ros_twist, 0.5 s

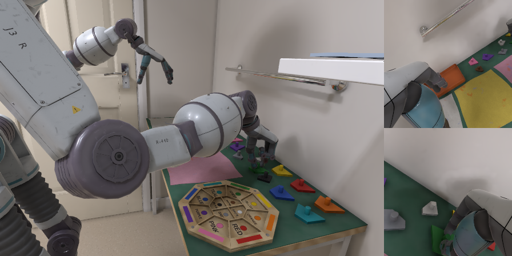R 744 -33 769, -1 1 -100, 100 0 -1, 1, tips 22 42 152, 24 73 153, 9 55 84. L 435 416 1015, 0 0 -100, -100 0 0, 119, tips 21 14 152, 30 -130 154, 6 -130 154. Base. Camera 302 -633 1128, 28 91 -31, 96 -29 3

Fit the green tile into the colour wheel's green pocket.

right_twist: {linear: {x: -0.001, y: 0.000, z: 0.030}, angular: {x: 0.00, y: 0.00, z: 0.00}}
right_gripper: {position: 0.000}
right_thumb: {thumb_x: -0.001, thumb_y: 0.010, thumb_z: -0.002}
right_index: {index_x: 0.001, index_y: -0.011, index_z: -0.002}
right_middle: {middle_x: 0.000, middle_y: 0.002, middle_z: -0.009}
left_twist: {linear: {x: 0.000, y: 0.000, z: 0.000}, angular: {x: 0.00, y: 0.00, z: 0.00}}
left_gripper: {position: 0.119}
left_thumb: {thumb_x: 0.000, thumb_y: 0.000, thumb_z: 0.000}
left_index: {index_x: 0.000, index_y: 0.000, index_z: 0.000}
left_middle: {middle_x: 0.000, middle_y: 0.000, middle_z: 0.000}
cmd_vel: {linear: {x: 0.000, y: 0.000}, angular: {z: 0.000}}
